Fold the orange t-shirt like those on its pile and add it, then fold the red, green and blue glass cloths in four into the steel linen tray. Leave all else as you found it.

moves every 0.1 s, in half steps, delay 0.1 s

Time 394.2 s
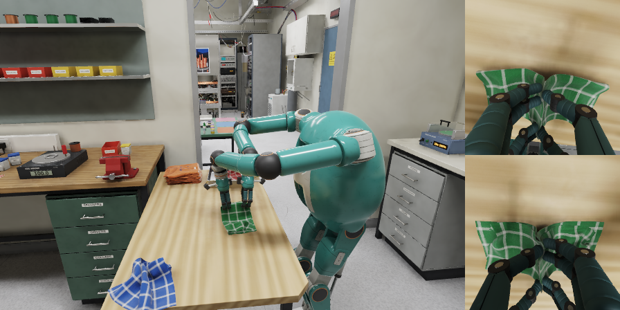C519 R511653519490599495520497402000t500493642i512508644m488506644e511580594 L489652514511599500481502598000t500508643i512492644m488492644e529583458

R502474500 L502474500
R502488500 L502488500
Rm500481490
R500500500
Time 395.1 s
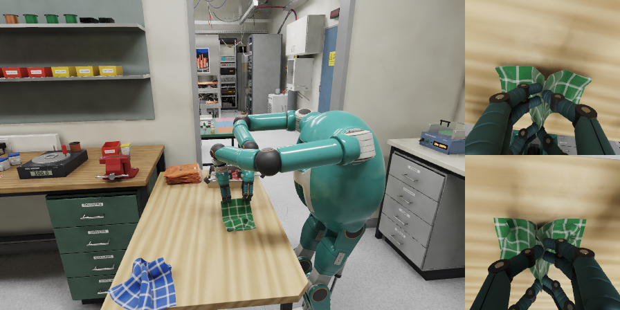C519 R511646519490599495520497402000t500493642i512508644m488506644e510575595 L489645514511599500481502598000t500508643i512492644m488492644e528579457

R504456501 L502456498
R502460498 L502460498
R502460498500502500500 L502462498500502500500
R504464499 L504466499
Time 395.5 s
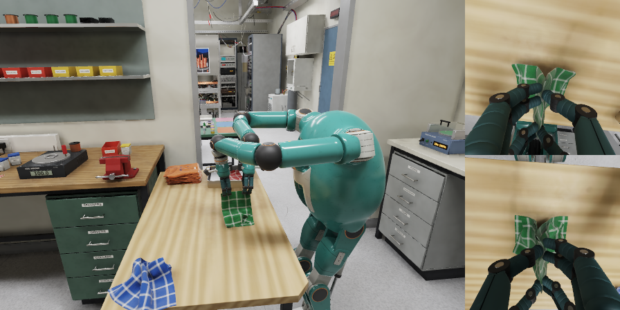C519 R512638518490599495519497402000t500493642i512508644m488506644e510570595 L489636514511599500482502598000t500508643i512492644m488492644e528573456

R504466499 L504466501
R507468497500502498500 L504468501500502500500
R507470495 L507470497
R511472495500502500500 L509472495500502500500
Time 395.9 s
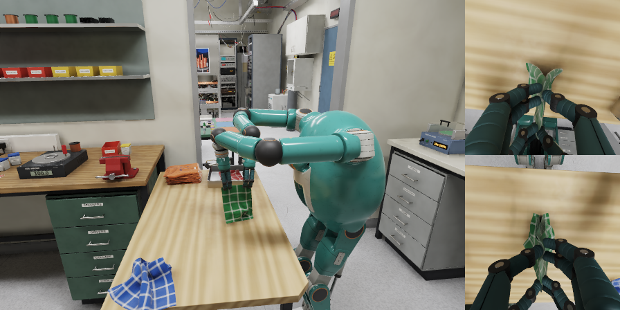C519 R513629518490599495518497402000t500493642i512508644m488506644e510566595 L490628514511599499483502599000t500508643i512492644m488492644e528570455

R513474494 L513474496500502500500
R515476494500504500500 L515476496
R517478492 L515476494500502500500
R520480491i500481490 L517478494500504500500
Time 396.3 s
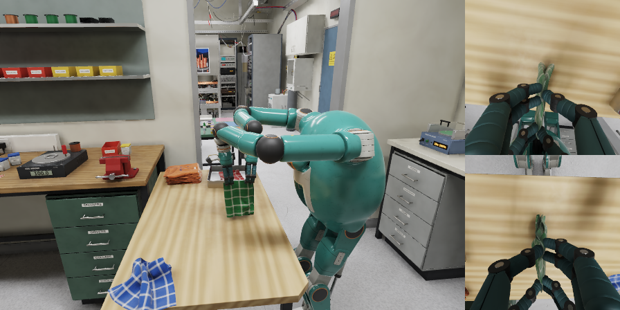C519 R515623517490599496516497401000t500493642i512508644m488506644e511563593 L493622513510599499484502599000t500508643i512492644m488492644e529566453

R519482493500502500500 L517482494
R513488496 L511490495
Lm500519490
hold
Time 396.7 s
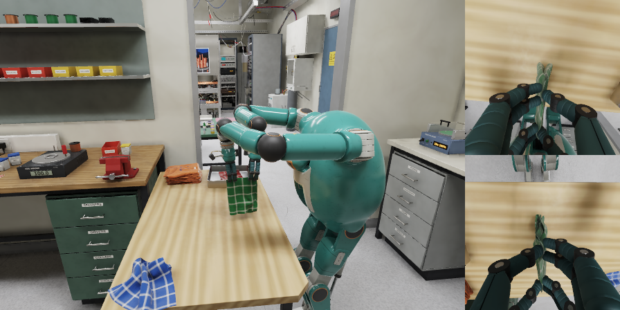C519 R519619515490599496514497401000t500493642i512508644m488506644e511560591 L496618512510599499486502599000t500508643i512492644m488492644e530564450

hold
hold
hold
hold
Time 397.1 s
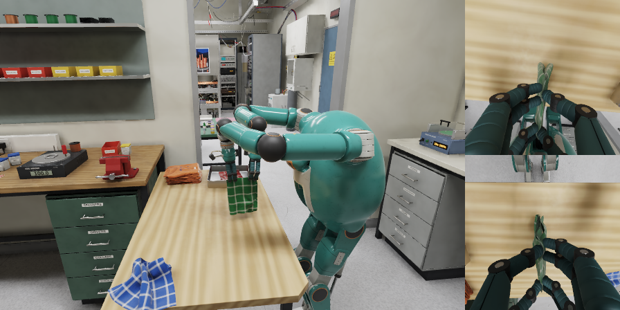C519 R519619515490599496515497401000t500493642i512508644m488506644e511560591 L496619512510599499486502599000t500508643i512492644m488492644e530564450

hold
hold
R500500500
hold
